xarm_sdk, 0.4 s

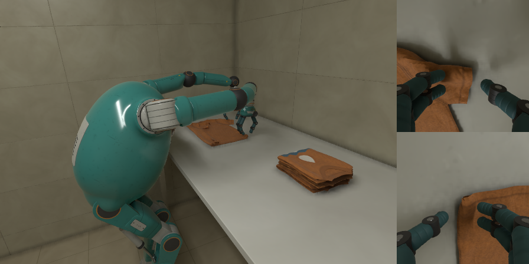R 611 20 36, -6 0 -100, -100 3 6, 39, tips 0 -29 145, 12 28 146, -12 28 146. L 681 295 38, -5 3 -100, 91 -41 -6, 48, tips 0 33 145, 12 -32 147, -12 -32 147. Base. Camera -102 -993 490, 36 87 -34, 91 -40 -5
right.set_servo_cartesian([610.5, 20.1, 36.4, 176.4, -0.3, -91.8])
right.set_gripper_position(264)
right.move_thumb(0.0, -28.7, 144.9)
right.move_index(11.5, 27.5, 146.2)
right.move_middle(-11.5, 27.5, 146.5)
left.set_servo_cartesian([680.9, 295.1, 38.4, -176.8, -0.2, 65.6])
left.set_gripper_position(326)
left.move_thumb(0.0, 33.5, 145.5)
left.move_index(11.5, -32.2, 146.8)
left.move_middle(-11.5, -31.8, 146.8)
base.move(0.0, 0.0, 0.0)

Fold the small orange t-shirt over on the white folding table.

right.set_servo_cartesian([611.3, 20.4, 21.8, 176.5, -0.2, -91.9])
right.set_gripper_position(277)
right.move_thumb(0.0, -29.9, 145.0)
right.move_index(11.5, 28.3, 146.4)
right.move_middle(-11.5, 28.3, 146.7)
left.set_servo_cartesian([682.2, 294.3, 24.3, -176.9, -0.3, 65.6])
left.set_gripper_position(328)
left.move_thumb(0.0, 33.8, 145.5)
left.move_index(11.5, -32.0, 147.0)
left.move_middle(-11.5, -32.1, 146.9)
base.move(-0.1, 0.0, 0.0)
